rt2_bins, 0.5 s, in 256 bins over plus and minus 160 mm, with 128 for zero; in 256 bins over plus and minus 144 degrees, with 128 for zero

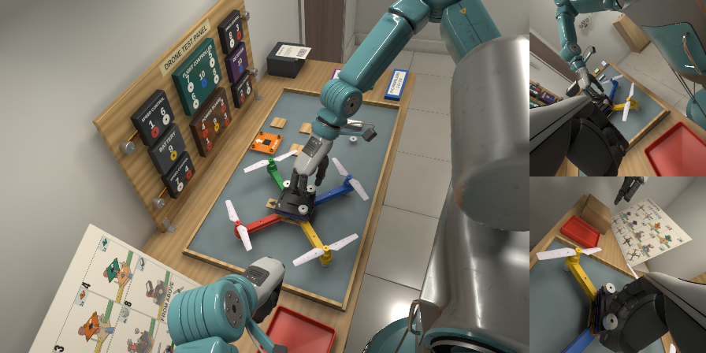R 461 -120 103, 1 0 -100, 39 92 0, 29, tips 15 25 124, 24 69 125, 6 69 125. L 396 195 183, 0 0 -100, -8 100 0, 0, tips 21 -44 80, 17 -47 124, 6 -43 74. Base. Camera 234 378 778, 38 -54 -75, -88 -47 -11

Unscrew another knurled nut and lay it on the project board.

0 127 128 127 128 128 108 177 128 128 128 128 128 128 128 128 128 128 128 128 128 128 128 255 128 128 128 128 128 128 128 128 128 128 128 128
